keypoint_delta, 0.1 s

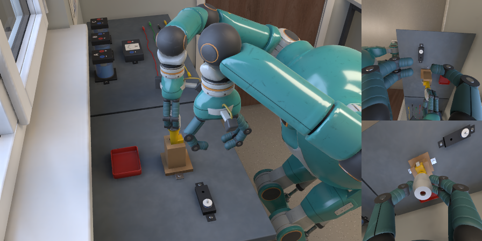R -29 604 760, 0 100 -1, -13 -1 -99, 28, tips 0 -23 145, 12 22 146, -12 23 147. L 65 502 537, 2 100 1, -98 2 -21, 31, tips 0 25 129, 12 -23 131, -12 -23 131. Base. Camera 779, -1 63 78, 100 2 0

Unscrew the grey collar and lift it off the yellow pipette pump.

R499499499482500485518500519t500515495i500489497m500485496 L500500500504500501496500499t500500500i500500500m500500500
